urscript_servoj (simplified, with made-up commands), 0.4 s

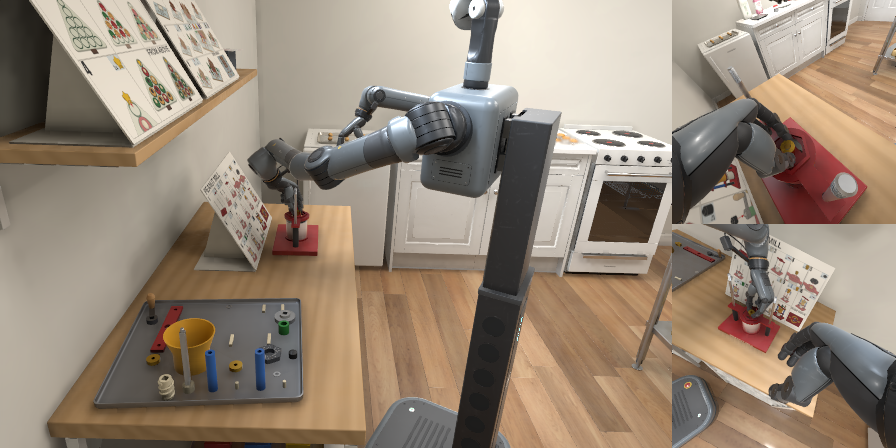R joints 24 72 -20 116 89 -73 13, 514 -256 273, -32 13 -94, 83 51 -21, 40, tips 17 18 124, 26 75 125, 6 75 124, -15 75 121. L joints 59 15 -47 49 88 -76 -40, 599 -12 119, -36 1 -93, -21 97 9, 6, tips 16 -31 123, 25 -61 124, 6 -45 63, -14 -43 56. Torso joints 838. Base. Camera -258 1271 739, 44 -81 -40, -87 -49 3
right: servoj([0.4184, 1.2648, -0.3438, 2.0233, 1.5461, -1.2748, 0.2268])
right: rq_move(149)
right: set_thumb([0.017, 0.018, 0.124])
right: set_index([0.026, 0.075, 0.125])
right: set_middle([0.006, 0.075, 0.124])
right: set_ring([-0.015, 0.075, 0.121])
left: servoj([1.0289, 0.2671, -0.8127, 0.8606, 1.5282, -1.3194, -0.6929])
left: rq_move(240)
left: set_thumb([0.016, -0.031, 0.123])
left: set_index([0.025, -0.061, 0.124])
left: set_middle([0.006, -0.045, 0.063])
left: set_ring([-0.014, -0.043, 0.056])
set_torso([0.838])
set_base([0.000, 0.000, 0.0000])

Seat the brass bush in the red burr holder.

right: servoj([0.4198, 1.2639, -0.3450, 2.0224, 1.5454, -1.2753, 0.2270])
right: set_middle([0.006, 0.074, 0.124])
right: set_ring([-0.015, 0.076, 0.121])
left: servoj([1.0321, 0.2650, -0.8091, 0.8443, 1.5311, -1.3226, -0.7048])
left: rq_move(255)
left: set_thumb([0.019, -0.043, 0.119])
left: set_index([0.024, -0.052, 0.121])
left: set_ring([-0.013, -0.043, 0.056])
set_base([0.000, 0.000, 0.0006])
